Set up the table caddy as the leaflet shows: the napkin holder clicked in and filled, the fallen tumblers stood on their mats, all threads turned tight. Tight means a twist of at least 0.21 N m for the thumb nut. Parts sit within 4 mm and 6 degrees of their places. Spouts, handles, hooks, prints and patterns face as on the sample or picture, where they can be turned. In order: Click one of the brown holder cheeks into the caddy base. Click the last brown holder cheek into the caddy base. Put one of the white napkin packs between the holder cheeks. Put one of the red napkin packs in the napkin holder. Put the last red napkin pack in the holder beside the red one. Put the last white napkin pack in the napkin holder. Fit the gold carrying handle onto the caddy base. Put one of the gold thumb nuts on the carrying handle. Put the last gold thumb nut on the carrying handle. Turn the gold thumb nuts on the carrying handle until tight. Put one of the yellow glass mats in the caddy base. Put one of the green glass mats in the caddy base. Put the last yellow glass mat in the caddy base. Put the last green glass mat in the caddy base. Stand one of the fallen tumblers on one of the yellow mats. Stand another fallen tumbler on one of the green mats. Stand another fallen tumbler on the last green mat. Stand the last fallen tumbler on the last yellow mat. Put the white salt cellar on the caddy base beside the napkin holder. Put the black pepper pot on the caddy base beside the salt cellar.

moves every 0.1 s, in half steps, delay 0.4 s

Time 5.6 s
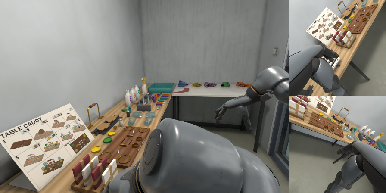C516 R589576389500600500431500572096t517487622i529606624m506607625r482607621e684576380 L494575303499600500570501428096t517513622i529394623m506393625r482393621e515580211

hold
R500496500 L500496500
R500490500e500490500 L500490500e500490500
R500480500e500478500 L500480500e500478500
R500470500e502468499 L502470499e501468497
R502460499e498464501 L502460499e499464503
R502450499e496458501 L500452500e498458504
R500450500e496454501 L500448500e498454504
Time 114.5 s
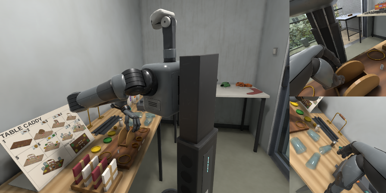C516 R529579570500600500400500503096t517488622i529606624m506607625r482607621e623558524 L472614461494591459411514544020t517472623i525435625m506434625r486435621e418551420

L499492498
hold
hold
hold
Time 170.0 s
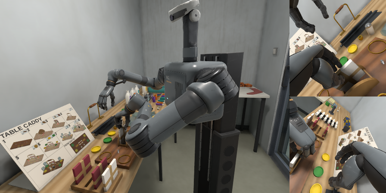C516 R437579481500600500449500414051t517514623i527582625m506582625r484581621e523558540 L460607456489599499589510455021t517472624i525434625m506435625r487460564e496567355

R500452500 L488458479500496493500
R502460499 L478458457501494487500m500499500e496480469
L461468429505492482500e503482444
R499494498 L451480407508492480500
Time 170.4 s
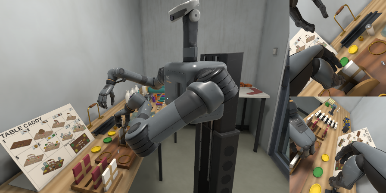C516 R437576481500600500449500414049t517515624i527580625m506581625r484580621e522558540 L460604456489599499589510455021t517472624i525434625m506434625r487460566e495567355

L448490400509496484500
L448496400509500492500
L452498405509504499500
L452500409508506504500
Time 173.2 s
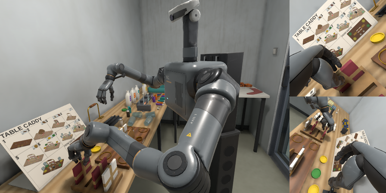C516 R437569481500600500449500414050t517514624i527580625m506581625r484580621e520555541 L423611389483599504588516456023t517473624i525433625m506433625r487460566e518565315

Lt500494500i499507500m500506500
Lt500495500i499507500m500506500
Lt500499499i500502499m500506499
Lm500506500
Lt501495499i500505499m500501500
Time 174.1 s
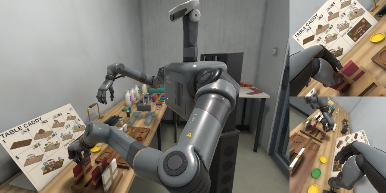C516 R437569481500600500449500414050t517514624i527580625m506581625r484580621e520555541 L423610389483599504589516456009t516468624i525441625m506444625r487460566e518565315

Lr500500497
Lr500500497
hold
L500496500r500500497
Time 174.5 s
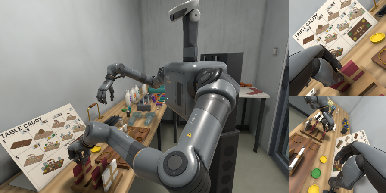C516 R437569481500600500449500414050t517514624i527580625m506581625r484580621e520555541 L423610389483599504589516457006t516466624i524442626m506444624r487460564e518565315

L500480500
L500462500
L500452500r500499499e492472488
L503448505e492474491
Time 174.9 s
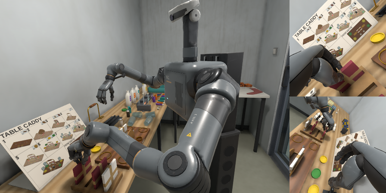C516 R437569481500600500449500414050t517514624i527580625m506581625r484580621e520555541 L423610389483599504589516457006t516466624i524442626m506444624r487460560e518565315

L517452522500496500500e492486498
L536458546500492500500r500499499e491502508
L547462569500490500500e483512521
L552462583500490500500e474514533
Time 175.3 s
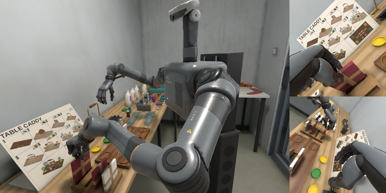C516 R437569481500600500449500414050t517514624i527580625m506581625r484580621e520555541 L423602389483599504588517457006t516466624i524443625m506443625r487459558e517561313

L551456589500494500500e464510539
L546450585e459502543
L540446577500502500500e459494540
L538446566502506499500e463488535
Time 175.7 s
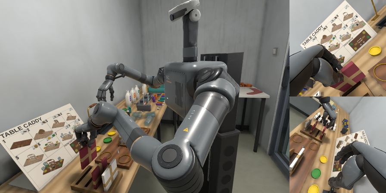C516 R437569481500600500449500414050t517514624i527580625m506581625r484580621e520555541 L431594400483598503591517462006t516466624i524443625m506443625r487458557e515561315

L542450561502510499500e468488531
L547456562500512500500e469488533
L557464570500512500500e468490541
L564472580502510499500
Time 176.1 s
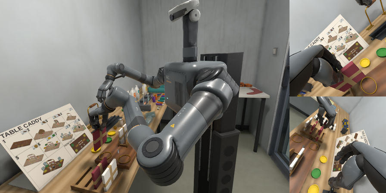C516 R436569481500600500449500414050t517514624i527580625m506581625r484580621e520555541 L440583417483598503591517463006t516466624i524443625m506443625r487458557e507561324

L564484587502506499500t503487497r500499499
L561496592
L552508586
L543518573500496500500
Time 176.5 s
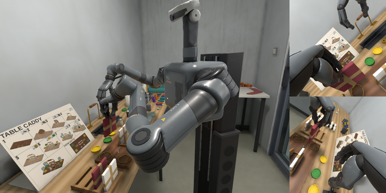C516 R437569481500600500449500414050t517514624i527580625m506581625r484580621e520555541 L451574431483598505588517455006t516466624i524443625m506443625r487458557e500559331

L526530545
L512536521
L502524503
L502508499
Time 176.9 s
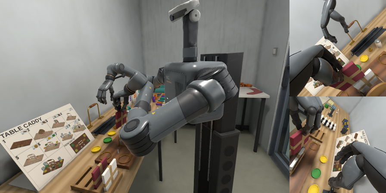C516 R437569481500600500449500414050t517514624i527580625m506581625r484580621e520555541 L463575450484599505587517454006t516466624i524443625m506443625r486457556e493560347

hold
L500500500
hold
hold
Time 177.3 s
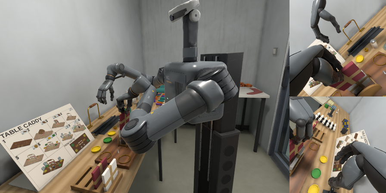C516 R437569481500600500449500414050t517514624i527580625m506581625r484580621e520555541 L466580454484599505588517456006t516466624i524443625m506443625r486457556e493562353

hold
L501500497500498500500
L499500498
hold
L500498500
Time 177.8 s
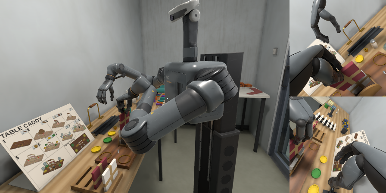C516 R437569481500600500449500414050t517514624i527580625m506581625r484580621e520555541 L466580454484599505588517456006t516466624i524443625m506443625r486457556e493562353

hold
L500506500501498497500
L498520504499494491500
L496530505497492488500t503486496i499507498e499502513
L495534506497492488500
L495538506498492489500
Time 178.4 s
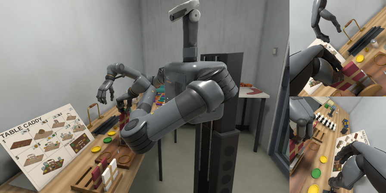C516 R437569481500600500449500414050t517514624i527580625m506581625r484580621e520555541 L466580454484599505588517456006t516466624i524443625m506443625r486457556e493562353

L493542505
L492544503
L491546501
L491540501
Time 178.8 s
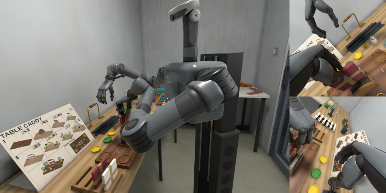C516 R437569481500600500449500414050t517514624i527580625m506581625r484580621e520555541 L465586455491600503591509461006t516466624i524442626m506443625r486457556e493563355

L492532503
L495524503
L497522502
L498520501
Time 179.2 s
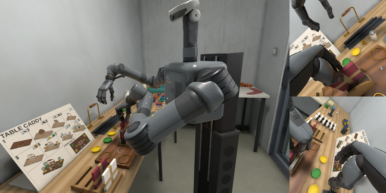C516 R437569481500600500449500414050t517514624i527580625m506581625r484580621e520555541 L464594455493600502592507463006t516466624i524442626m506443625r486457556e495566356

L499518498
L499514498
L500506500
hold
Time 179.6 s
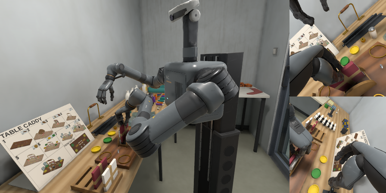C516 R437569481500600500449500414050t517514624i527580625m506581625r484580621e520555541 L462601456493600502592507462006t516466624i524442626m506443625r486457556e496568356

hold
Lt502490497i500506498m500503499
Lt501496499i500502499m500501499
Lt500501500i500499500m500499500
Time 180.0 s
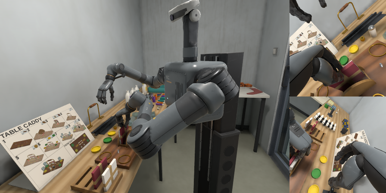C516 R437569481500600500449500414050t517514624i527580625m506581625r484580621e520555541 L462604456493600502592507463006t516466624i524443626m506443625r486457556e497569355

Lt500501500i500498500m500499500
Lt500501500i500498500m500498500
Lt500502500i500497500m500497500
Lt501505499i501492500m500494500r500501502
Lt501506499i501489500m500493500r500501505
